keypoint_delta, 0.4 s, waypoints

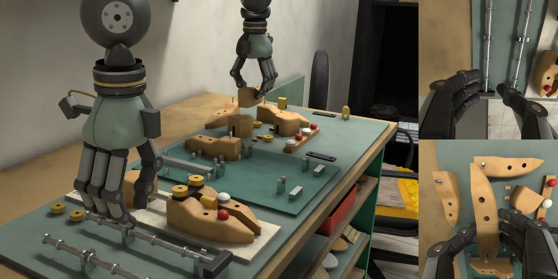R 114 298 1197, 0 100 0, 88 0 -47, 30, tips 0 -24 145, 23 23 147, 0 23 147, -23 22 147. L -101 282 533, 0 100 0, 56 0 83, 26, tips 0 23 145, 23 -21 147, 0 -21 147, -23 -21 147. Base. Camera 1320, 0 34 94, 100 -1 0

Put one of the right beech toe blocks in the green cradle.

R472501429505498458484500526t500515495i500492497m500492498r500491498 L500500500t500500500i500500500m500500500r500500500 B500500500
